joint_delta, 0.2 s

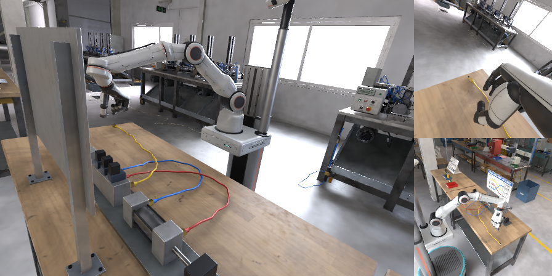R joints 17 45 64 -71 113 102, 622 -326 102, 5 -16 -99, -85 -52 4, 19, tips 24 38 154, 24 96 157, 9 62 105, -14 57 94, -31 56 84. Torso joints 518. Base. Camera 1067 771 445, -69 -64 -35, -71 70 11

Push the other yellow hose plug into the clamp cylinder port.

R561523454518551514501t500500500i500500500m500500500r500500500l501500500 B500500500
